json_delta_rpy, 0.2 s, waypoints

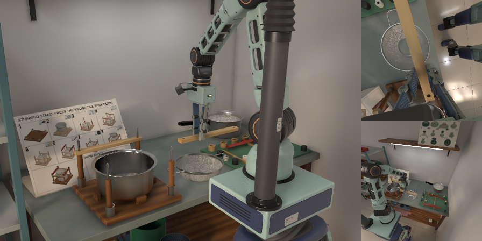R 382 -19 1061, 0 2 -100, -100 1 0, 23. Base. Camera -656 798 1551, 77 -55 -32, -58 -82 1

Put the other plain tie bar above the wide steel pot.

{"arm": {"position": {"x": -5.4, "y": 52.6, "z": 12.0}, "rotation": {"roll": 0.2, "pitch": 0.5, "yaw": 0.0}, "grip": 0.00}, "base": {"forward": 0.0, "left": -0.2, "turn_left": 0.0}}
